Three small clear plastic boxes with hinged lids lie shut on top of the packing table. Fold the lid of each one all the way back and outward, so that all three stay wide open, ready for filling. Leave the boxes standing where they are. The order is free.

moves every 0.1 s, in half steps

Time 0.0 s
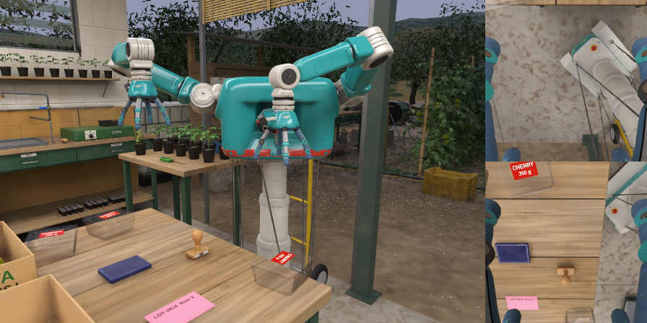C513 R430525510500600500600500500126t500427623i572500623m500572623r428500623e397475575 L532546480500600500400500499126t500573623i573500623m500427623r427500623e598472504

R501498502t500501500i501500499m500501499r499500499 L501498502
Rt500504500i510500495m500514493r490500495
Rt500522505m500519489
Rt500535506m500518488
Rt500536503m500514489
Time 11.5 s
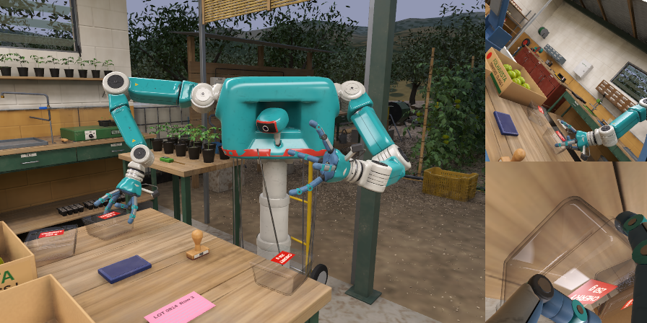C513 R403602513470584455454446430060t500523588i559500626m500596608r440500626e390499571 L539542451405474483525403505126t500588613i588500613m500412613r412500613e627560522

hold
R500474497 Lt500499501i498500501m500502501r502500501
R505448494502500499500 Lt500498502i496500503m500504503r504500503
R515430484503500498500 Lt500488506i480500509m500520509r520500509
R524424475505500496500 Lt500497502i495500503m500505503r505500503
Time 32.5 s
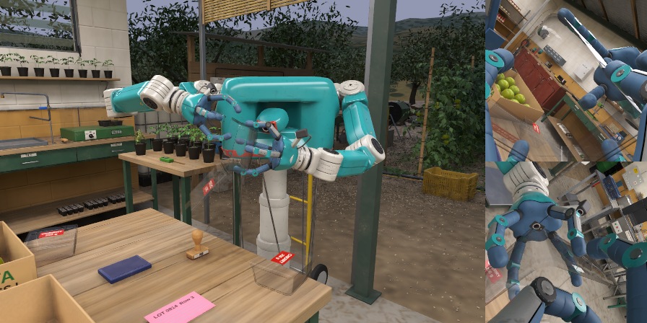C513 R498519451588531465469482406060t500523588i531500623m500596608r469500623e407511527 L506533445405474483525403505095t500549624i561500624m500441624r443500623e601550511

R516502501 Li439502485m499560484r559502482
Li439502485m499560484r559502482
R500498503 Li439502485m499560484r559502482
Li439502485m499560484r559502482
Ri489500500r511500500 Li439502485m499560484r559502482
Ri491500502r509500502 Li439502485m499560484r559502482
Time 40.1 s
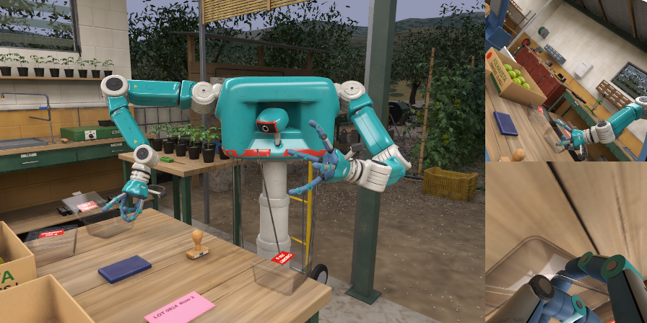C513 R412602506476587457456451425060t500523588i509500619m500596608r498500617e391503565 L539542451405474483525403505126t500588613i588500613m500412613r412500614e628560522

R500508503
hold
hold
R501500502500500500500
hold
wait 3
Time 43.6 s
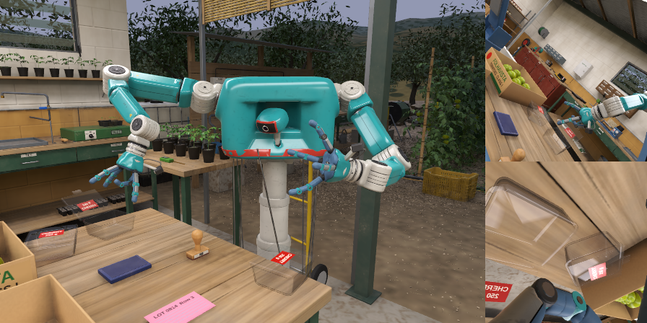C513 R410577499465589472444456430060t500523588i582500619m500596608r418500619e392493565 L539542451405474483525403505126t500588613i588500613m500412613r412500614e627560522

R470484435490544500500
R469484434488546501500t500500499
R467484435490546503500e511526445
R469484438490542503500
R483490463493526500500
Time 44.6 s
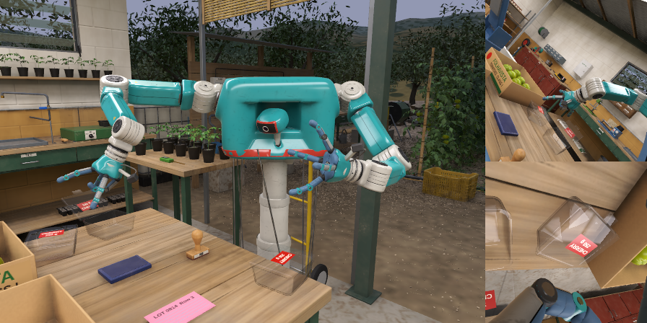C513 R399575479453586481420450468060t500523586i582500619m500596608r418500619e395501550 L539542451405474483525403505126t500588613i588500613m500412613r412500614e628560522

R439552488498500504500
R441550487498500504500
R446548487498500504500
R453548490498500504500
R463546490
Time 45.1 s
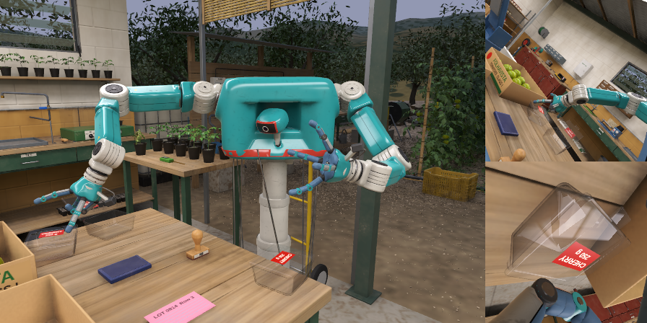C513 R383589475450584480422446469060t500523586i582500619m500596608r418500619e395509547 L539542451405474483525403504126t500588613i588500613m500412613r412500614e628560522

R474542492
R485534496
R490532500
R496528501
R498522501
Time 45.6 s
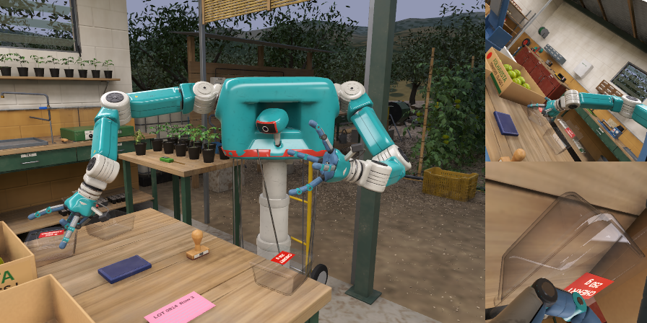C513 R379600473450584480422446469060t500523586i582500619m500596608r418500619e397516545 L539542451405474483525403504126t500588613i588500613m500412613r412500614e628560522

R501512502
hold
Rt500498498
Rt500495501
Rt500492504i494500503r506500503
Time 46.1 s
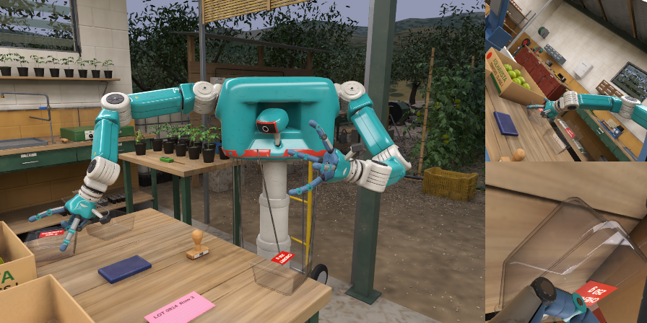C513 R379601473450584480422446469062t500521584i582500619m500596608r418500619e397517545 L539542451405474483525403505126t500588613i588500613m500412613r412500614e628560522

Rt500491505i490500504r509500504
Rt500492503i479500508r521500508
Rt500500501i479500507r521500507
Rt500506491i478500505r522500505
Rt500510485i478500503r522500503
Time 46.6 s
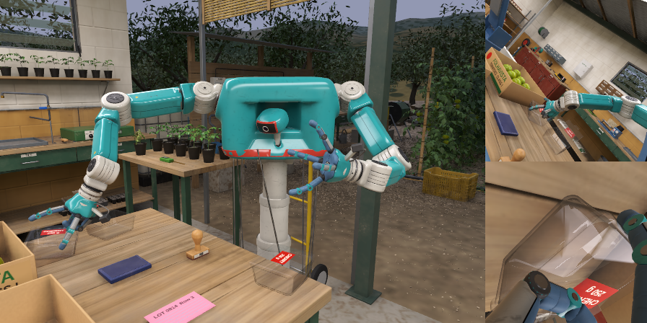C513 R379601473450584480422446469064t500519582i560500626m500596608r438500626e397517545 L539542451405474483525403505126t500588613i588500613m500412613r412500614e628560522

Rt500509481i478500502r522500503
Rt500505494i478500502r522500502
Rt500500509i478500501r522500502
Rt500498516
Rt500497514
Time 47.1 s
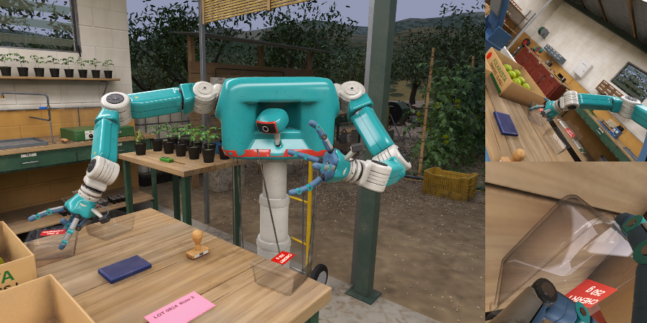C513 R378601473450584480422446469059t500524582i558500626m500596608r439500626e397517545 L539542451405474483525403504126t500588613i588500613m500412613r412500614e628560522

Rt500498508
hold
R501498502t500499504 Lt500496503i496500503m500504503r504500503
R502478503t500498504e497482502 Lt500495503i491500505m500509505r511500506
R505450504e493466508 Lt500498502i497500502m500503502r503500502
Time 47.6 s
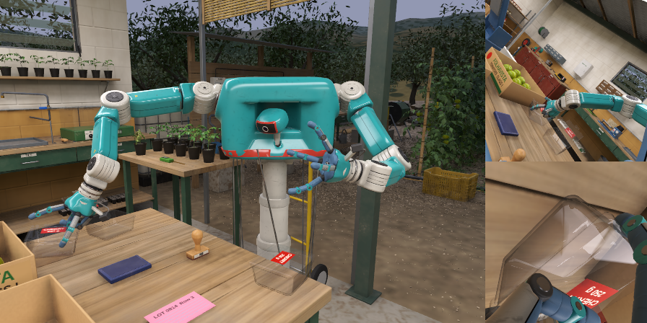C513 R379598474450584480422446469061t500522590i558500626m500596608r439500626e397515545 L539542451405474483525403504126t500584616i583500616m500417616r418500617e628560522

R511426505t500500499e491456514 Lt500494503i489500505m500510505r512500505
R519416509t500501499 Lt500500501i502500499m500498499r497500498
R526410508 Lt500501500m500498499r497500498
R533410508499498498500
R544420502496492491500 Lt500501499
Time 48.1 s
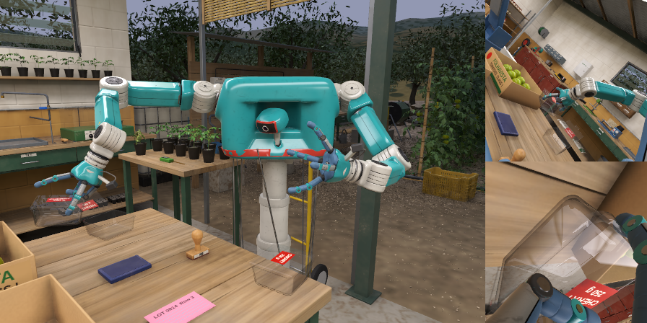C513 R386576475451585478422447468060t500522589i558500626m500596608r439500626e394503550 L539542451405474483525403504126t500584616i584500616m500417616r417500616e627560522

R558434497492486486500
R568450492487480479500
R577460486487476475500
R580466484485476473500
R581466482484476472500
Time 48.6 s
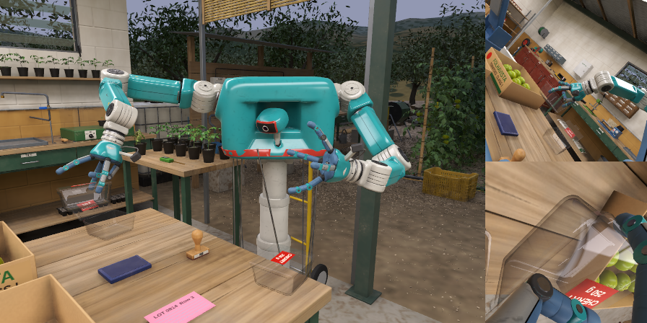C513 R404565472473589462419458459060t500522589i558500626m500596608r439500626e393495556 L539542451405474483525403504126t500584616i584500616m500416616r416500616e627560522

R583466484484474472500
R583466484484474472500
R581468482486474471500
R581468482484474472500
R581466482484474472500
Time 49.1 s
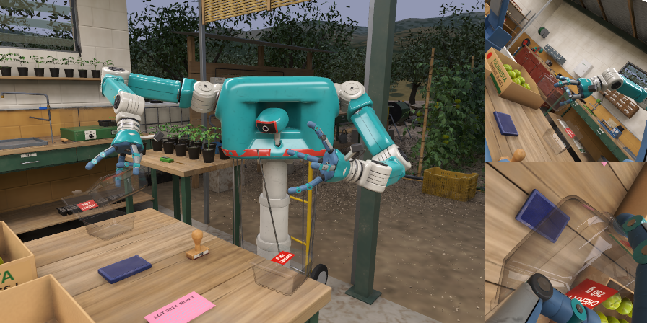C513 R430555466511584446423473443060t500522589i558500626m500596608r439500626e393493558 L539542451405474483525403504126t500584616i584500616m500416616r416500616e627560522

R583466484484474472500e503498490
R584468483484474472500
R583468481484474472500
R580468481484474472500
R581468482484474472500
